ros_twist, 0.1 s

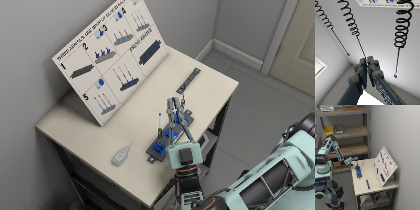R 406 56 212, 62 -56 55, 67 74 -1, 5. Base. Camera 111 557 1084, 32 -45 -83, -82 -57 0

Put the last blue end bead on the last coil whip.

twist: {linear: {x: 0.007, y: -0.008, z: 0.000}, angular: {x: 0.00, y: 0.00, z: 0.00}}
gripper: {position: 0.000}
cmd_vel: {linear: {x: 0.000, y: 0.000}, angular: {z: 0.00}}
